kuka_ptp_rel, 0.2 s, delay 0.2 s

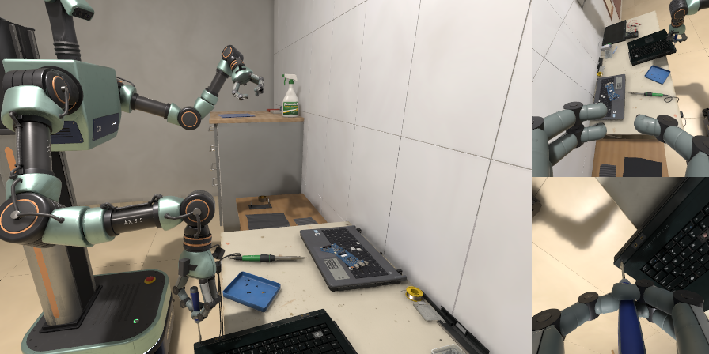R joints 5 39 92 26 -102 39, 415 -505 109, -10 -22 -97, 77 -63 7, 0, tips 0 -8 127, 12 0 126, -12 11 132. L joints 64 3 84 54 -115 27, 627 93 550, 25 -71 -66, -93 0 -36, 26, tips 0 22 130, 12 -21 131, -12 -21 131. Torso joints 522. Camera 486 -1007 575, 16 94 -30, 98 -17 -1

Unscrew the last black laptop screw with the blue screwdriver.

R: PTP_REL {A1 -1.85, A2 1.18, A3 1.89, A4 0.54, A5 1.98, A6 -6.84}
L: PTP_REL {A1 -0.03, A2 0.02, A3 0.05, A4 0.03, A5 -0.01, A6 0.02}
L: GRIP(26.7)
